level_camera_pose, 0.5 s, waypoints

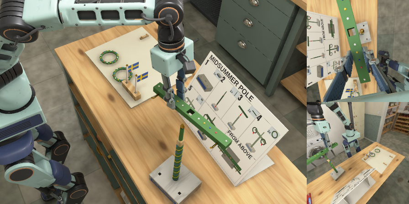R 68 738 591, 11 99 -12, -73 0 -68, 27. Base. Camera 1168, 1 79 62, 100 -1 0
R517685398511599488427500432027 B500500500

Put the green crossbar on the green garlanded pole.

R513686395511599487427499432018
